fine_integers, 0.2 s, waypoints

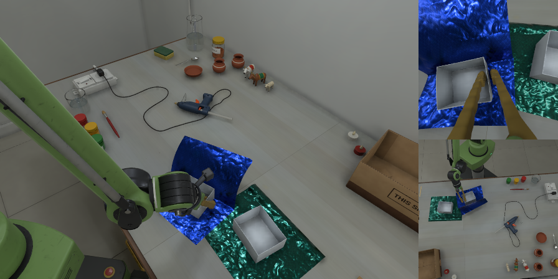R 308 -518 31, 47 -22 -86, -44 -90 -1, 12. Camera -173 -584 800, 70 9 -71, 13 -99 0
30808,-51797,3075,28456,-6590,7921,1150

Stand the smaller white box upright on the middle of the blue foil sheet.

30928,-51785,4418,28468,-6579,7902,2500
